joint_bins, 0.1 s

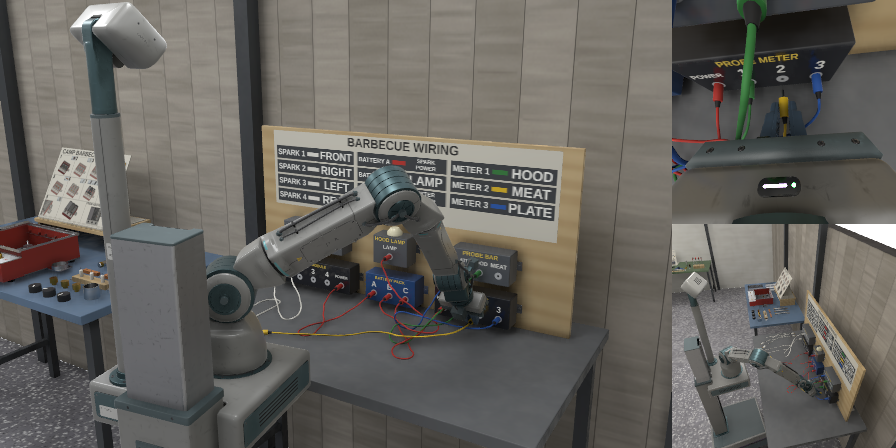R joints 65 57 34 96 -61 -1 18, 615 -380 53, 67 -10 -74, -16 -99 -1, 12. Torso joints 549. Camera -1039 -737 773, 88 40 -27, 41 -91 -2

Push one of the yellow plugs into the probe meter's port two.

128 129 129 127 128 129 128 1 128
